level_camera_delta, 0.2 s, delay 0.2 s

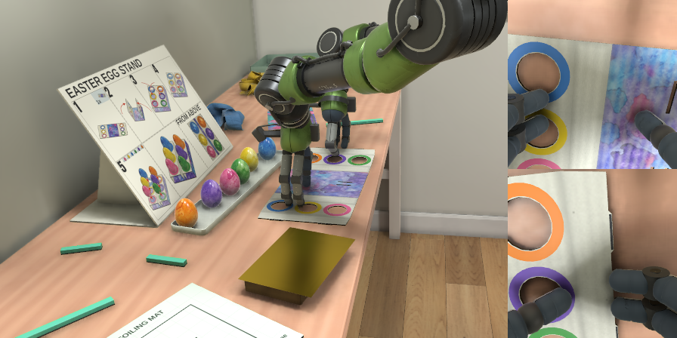R 151 454 1193, 3 100 7, 34 -8 94, 27, tips 0 -24 129, 12 20 131, -12 20 131. L 50 444 984, 0 100 0, 34 0 94, 70, tips 0 44 146, 12 -43 146, -12 -43 146. Base. Camera 462, -3 37 93, 100 9 0

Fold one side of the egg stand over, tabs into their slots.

R497472493536500487485t500508497i500495498m500495498 L500507498501501500500t500500500i500500500m500500500 B500500500
